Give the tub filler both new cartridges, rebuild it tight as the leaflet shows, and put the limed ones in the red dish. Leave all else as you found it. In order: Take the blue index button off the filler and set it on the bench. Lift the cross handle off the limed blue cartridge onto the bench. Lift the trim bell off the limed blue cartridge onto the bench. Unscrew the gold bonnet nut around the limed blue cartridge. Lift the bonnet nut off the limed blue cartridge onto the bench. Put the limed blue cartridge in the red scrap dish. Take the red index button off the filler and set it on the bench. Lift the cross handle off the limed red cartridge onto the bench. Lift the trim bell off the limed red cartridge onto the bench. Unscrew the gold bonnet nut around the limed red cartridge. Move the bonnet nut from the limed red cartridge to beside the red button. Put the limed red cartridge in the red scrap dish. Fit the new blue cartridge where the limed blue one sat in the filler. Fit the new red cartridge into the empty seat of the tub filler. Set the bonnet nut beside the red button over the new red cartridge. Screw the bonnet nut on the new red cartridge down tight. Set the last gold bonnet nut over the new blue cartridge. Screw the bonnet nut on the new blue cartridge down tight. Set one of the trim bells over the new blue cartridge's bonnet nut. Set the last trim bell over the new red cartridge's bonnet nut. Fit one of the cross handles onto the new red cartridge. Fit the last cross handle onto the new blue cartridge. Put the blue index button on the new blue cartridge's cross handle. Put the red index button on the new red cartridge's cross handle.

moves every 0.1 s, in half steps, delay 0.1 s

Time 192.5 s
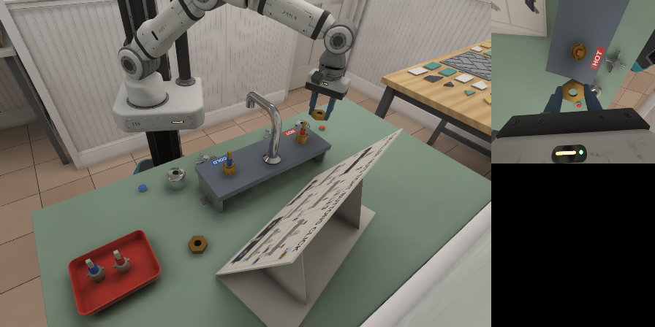C543 R565616429500600500412500548040e480542467

R468468474499418502500
R466470473500418500500
R465470471500422500500
R467478471500430500500
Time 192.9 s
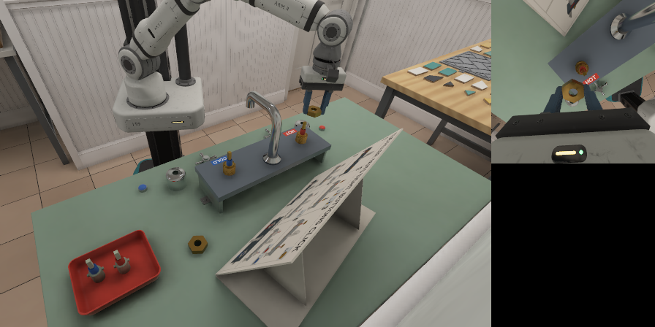C543 R558609424500600500401500489040e475537465

R473490473500438500500
R485516481499444502500
R499542491499450502500
R505566497500464500500
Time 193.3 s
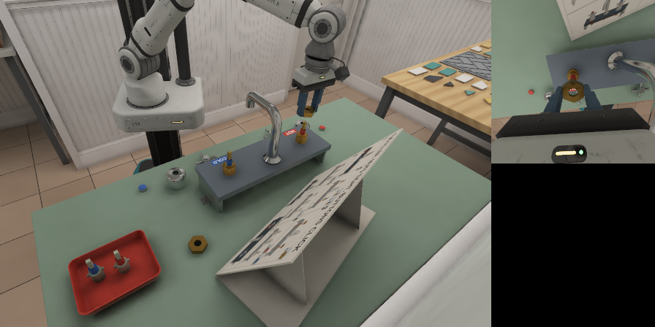C543 R552608418500600500417500445040e472535463

R500574500500482500500
R498556499500494500500
R500534500
R500520500
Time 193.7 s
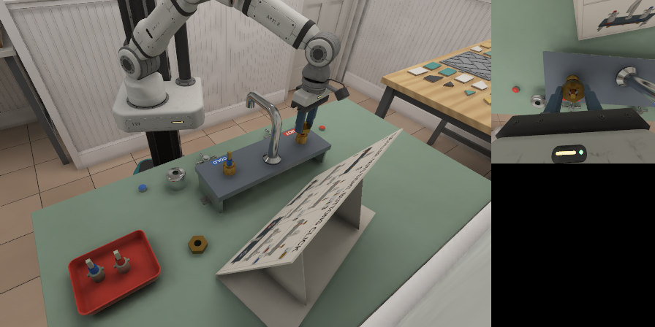C543 R553621418499600500428499431040e474538462

R499516502
R500510500
R500504500500500500507
hold
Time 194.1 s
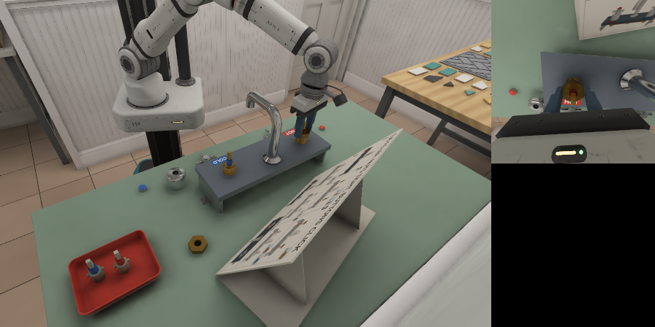C543 R553625418500600500428500431040e475539462

hold
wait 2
R500504500500544500490
R500504500500590500500
R500504500501610498500
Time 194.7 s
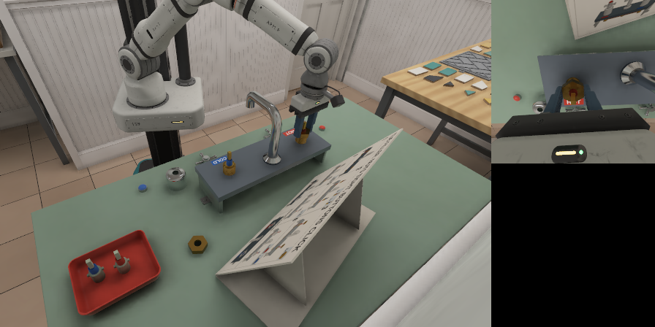C543 R553625418500600500415500448040e475539461

R500504500501612498500
R500504500500612500500
R502504501500612500500
R502504501499612498500
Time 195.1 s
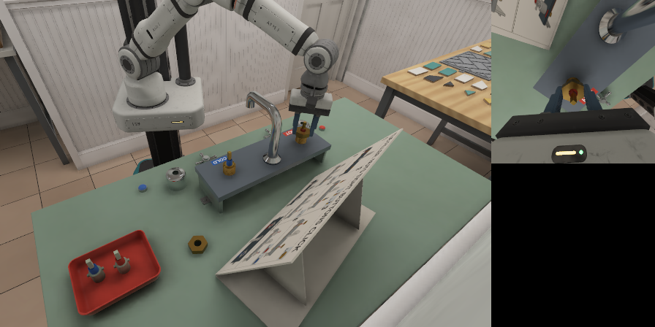C543 R553625418499600500403499526040e475539461

R502504501499612498500
R502504501498612499500
R502502501498612499500
R502502501498612499500
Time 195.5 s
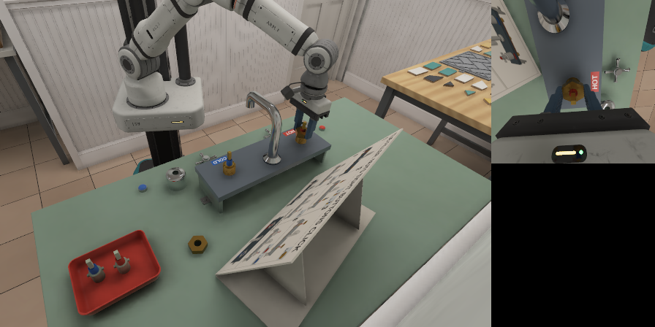C543 R552625418499600500453499588040e475539461

R502502501498614499500
R502502501498614499500
R502502501498612499500
R502502501498612499500
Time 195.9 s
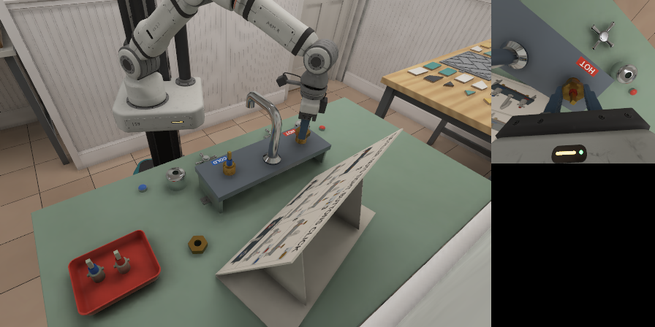C543 R552625418500600501533499594040e475539461

R502502499498612499500
R502502499498612499500
R502502499498612499500
R501502498498612499500
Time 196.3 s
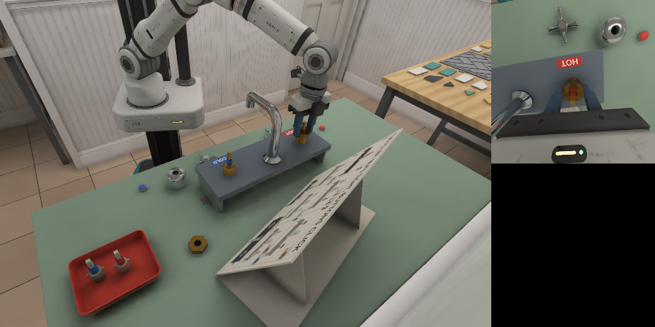C543 R553625418500600501591500541040e475539461

R501502498498612499500
R501502498498612501500
R501502498498612501500
R501502498498612499500
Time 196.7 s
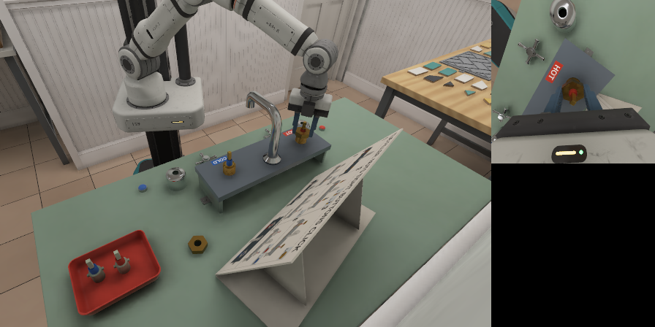C543 R553625418500600500592500461040e475539461

R501502498498612499500
R500502500500612500500
R500502500500612500500
R500502500500612500500
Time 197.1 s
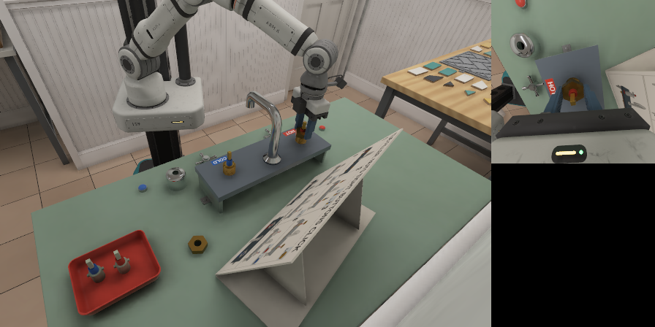C543 R553625418500600500535500406040e475539461

R500502500500606500500
R500502500500568500500
hold
hold
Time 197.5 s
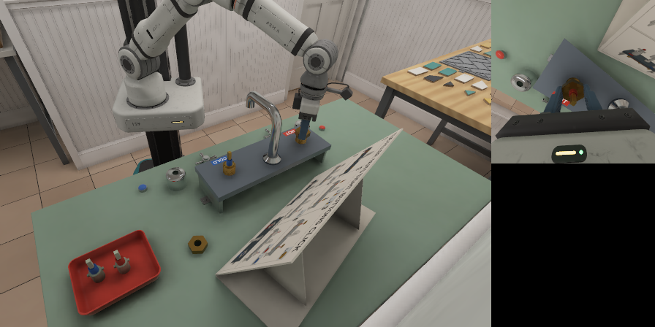C543 R553625418500600500476500403040e475539461

hold
R500502500500500500514
hold
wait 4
R500500500
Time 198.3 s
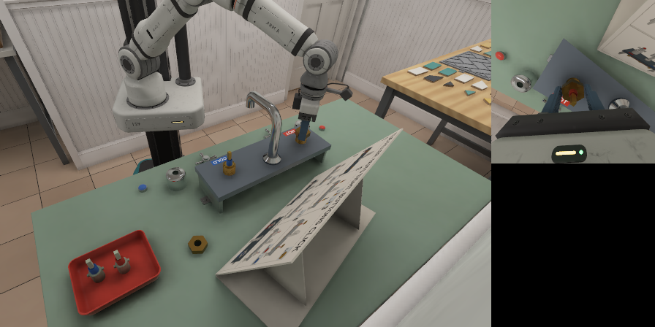C543 R553625418500600500475500403049e475539461

hold
R500498500500476500500
R500498500500434500500
R500500500499404502500
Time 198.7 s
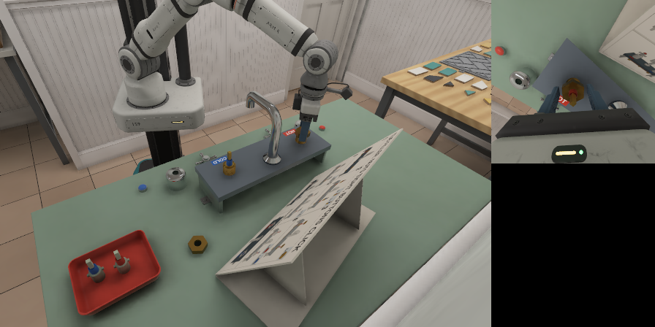C543 R553625418500600500488500401054e475539461

R500500500500392500500
R500500500500390500500
R498498499500392500500
R499498502500392500500
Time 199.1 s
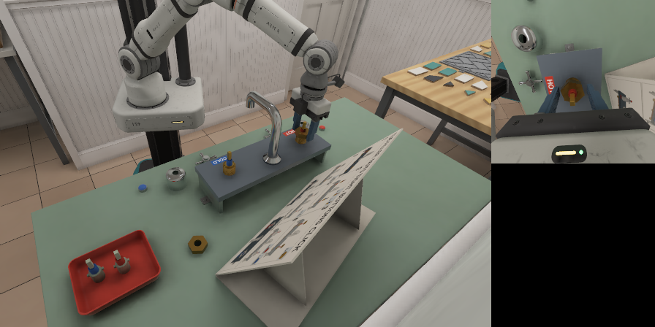C543 R553625418500600500562500422054e475539461

R499500502500392500500
R500500500500392500500
R500500500499390502500
R500500500499390502500
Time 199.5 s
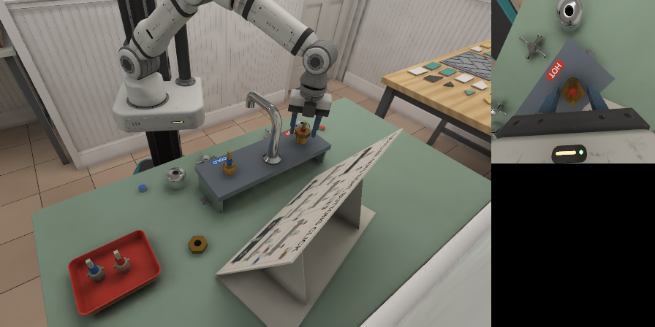C543 R553625418501600500600499490054e475539462

R500500500500392500500
R500500500502392501500
R500500500499392502500
R500500500500392500500
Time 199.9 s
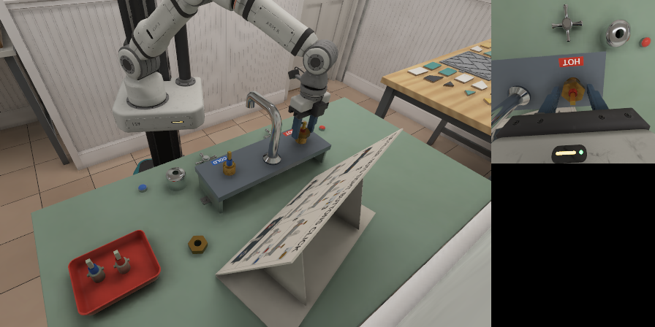C543 R553625418500600500576500565054e475539461

R499498502500390500500
R498498499500390500500
R500500500499392502500
R500500500499392502500
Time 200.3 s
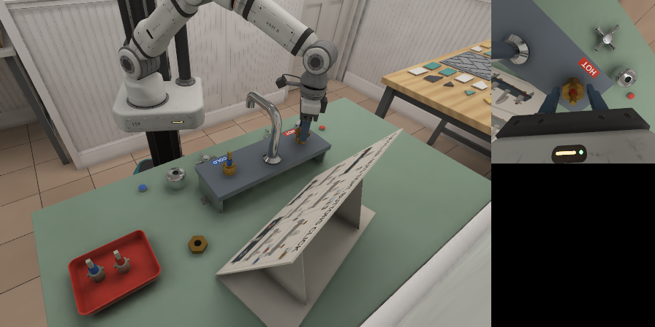C543 R553625418500600500505500600054e475539461

R500500500500392500500
R500500500500392500500
R500500500500392500500
R500500500500390500500
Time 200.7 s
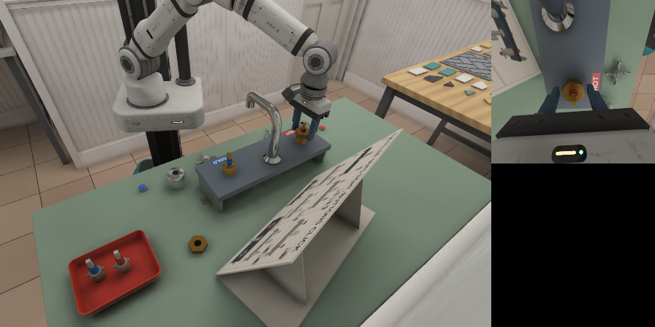C543 R553625418500600500432500573054e475539461

R500498500500390500500
R500498500500392500500
R500500500500392500500
R500500500500416500500
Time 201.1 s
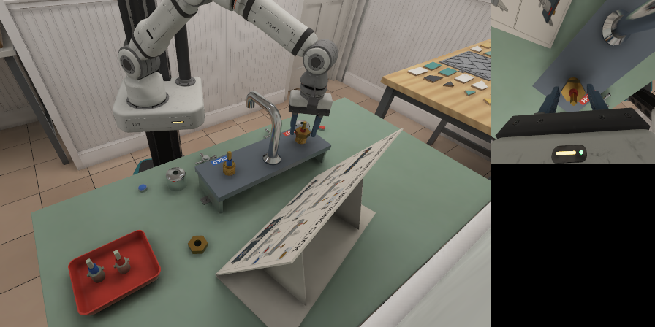C543 R553625418500600500400500502054e475539461

R500500500500458500500
hold
hold
R500498500500500500460
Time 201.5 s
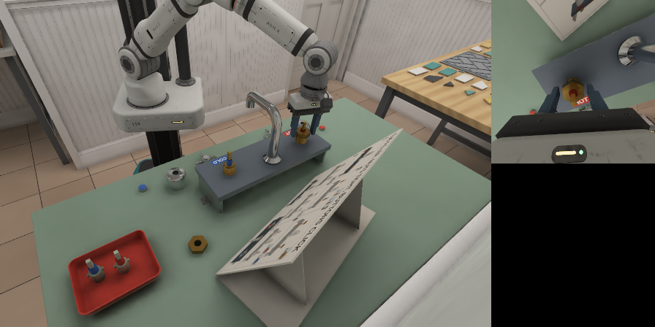C543 R553625418500600500404500473054e475539461

R499498502500500500460
R500500500500500500460
R500500500500500500460
R500500500500500500460
R500500500
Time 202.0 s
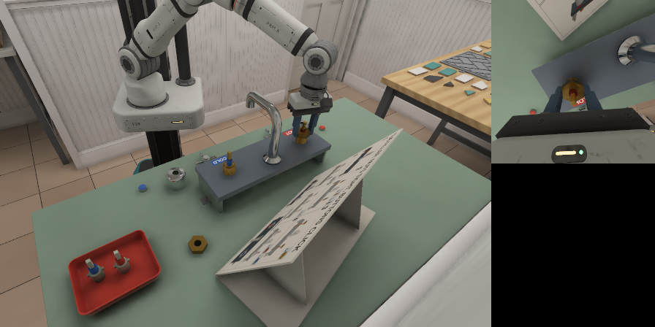C543 R553625418500600500404500473040e475539461

R500500500500524500500
R500500500500568500500
R500500500500598500500
R500500500500608500500
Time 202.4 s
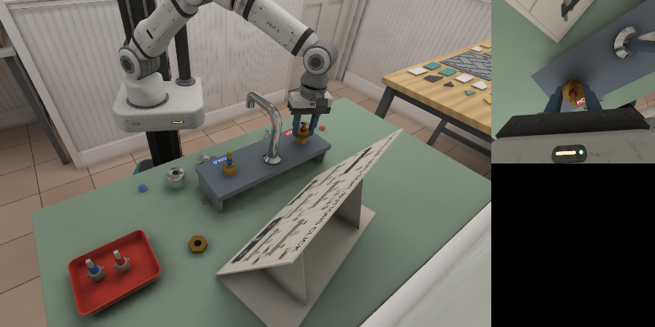C543 R553625418500600500400500495040e475539461

R500500500500608500500
R500500500500608500500
R500500500498610499500
R500500500500610500500
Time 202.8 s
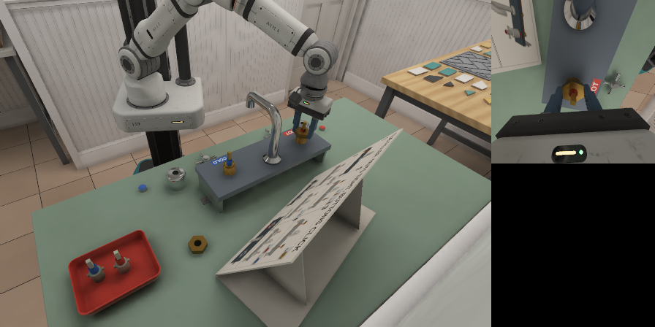C543 R553625418500600500427500568040e475539461

R500500500500608500500
R500500500498608499500
R500500500498610499500
R500500500498610499500
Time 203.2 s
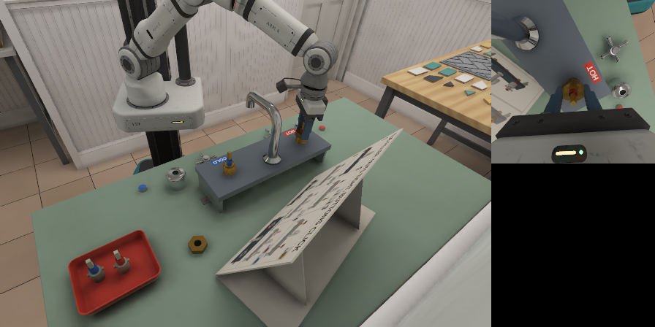C543 R553625418500600500498500600040e475539461

R500500500498608499500
R500500500498608499500
R500500500498610499500
R500500500498610499500
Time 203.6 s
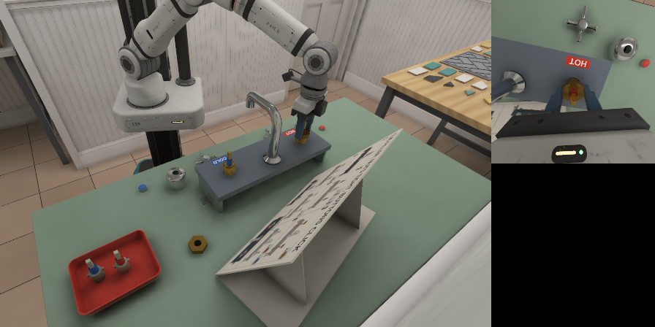C543 R553625418500600500571500570040e475539461

R500500500498608499500
R500500500500608500500
R500500500500608500500
R500500500498610499500
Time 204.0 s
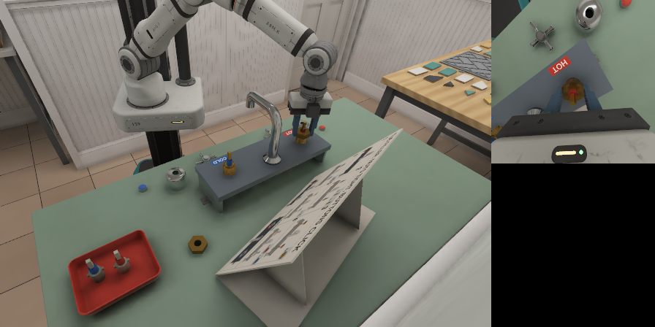C543 R553625418500600501600500498040e475539461

R500500500498610499500
R500500500500608500500
R500500500500608500500
R500500500498610499500
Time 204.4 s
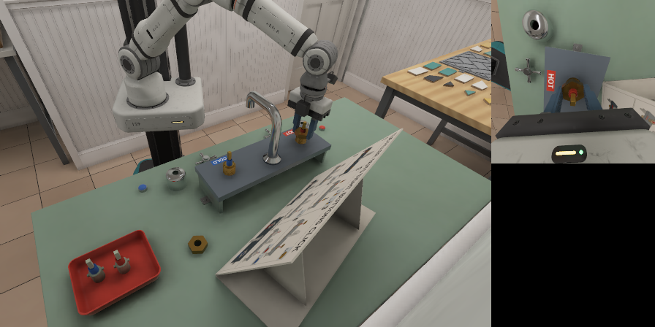C543 R553626418500600500568500426040e475539461

R500500500500610500500
R500500500500608500500
R500500500498584499500
R500500500500542500500
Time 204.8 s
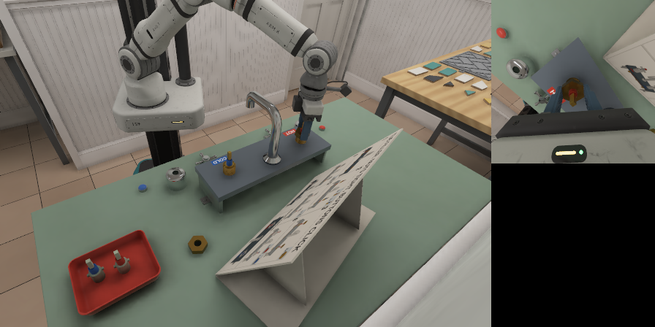C543 R553626418500600500494500400040e475539461

R500500500500512500500
hold
hold
R500500500500500500514
hold
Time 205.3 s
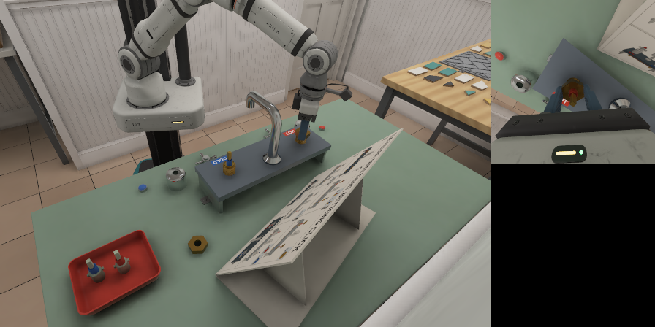C543 R553626418500600500475500403040e475539461

hold
hold
hold
hold
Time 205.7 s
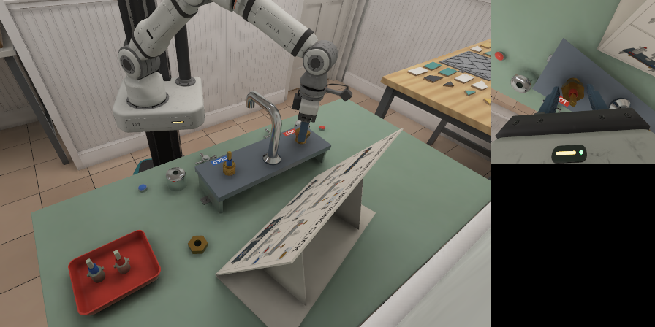C543 R553626418500600500475500403054e475539461

R500500500500476500500
R500500500500434500500
R500500500500402500500
R500498500500392500500
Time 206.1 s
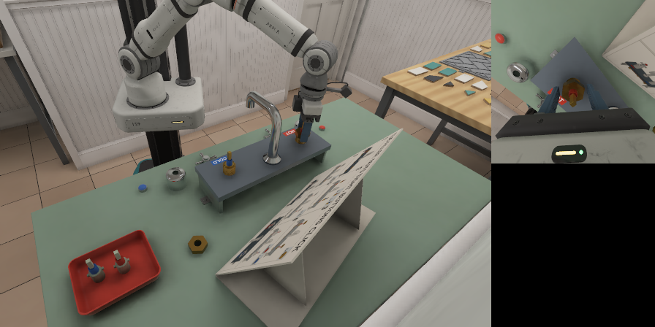C543 R553626418500600500506500400054e475539461

R500498500500392500500
R500500500500392500500
R500500500500390500500
R500500500500390500500
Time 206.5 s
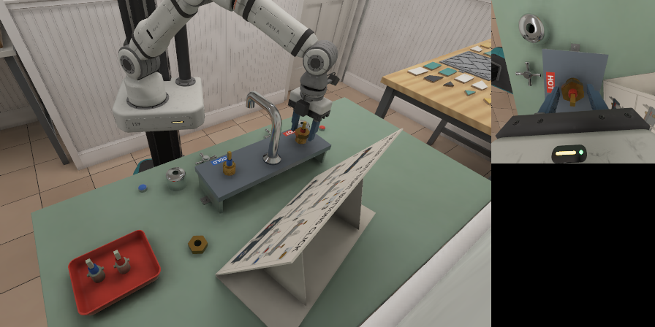C543 R553626418500600500576500435054e475539461

R500500500500392500500
R499500502499392502500
R499500502499392502500
R500498500500392500500
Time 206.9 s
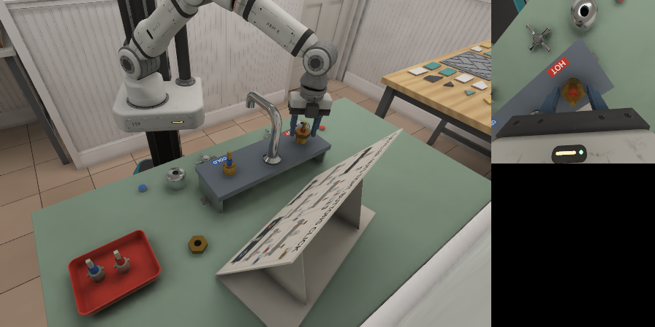C543 R553626418500600500599500511054e475539461

R500498500500390500500
R500500500500390500500
R500500500500392500500
R498500499499392502500
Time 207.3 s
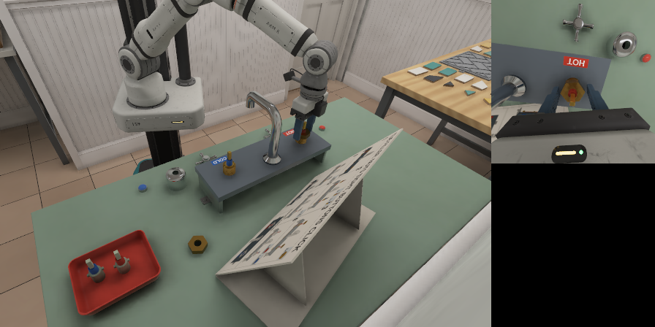C543 R553626418500600500561500579054e475539461

R498500499499392502500
R500500500500392500500
R500500500500392500500
R500498500500390500500
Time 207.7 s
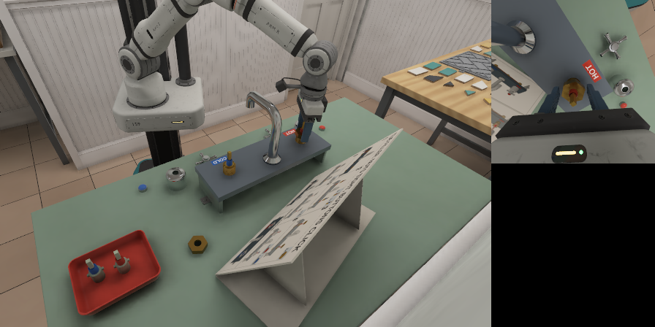C543 R553626418500600500486500599054e475539461

R501498502499390502500
R500500500499392502500
R500500500500392500500
R500500500500392500500
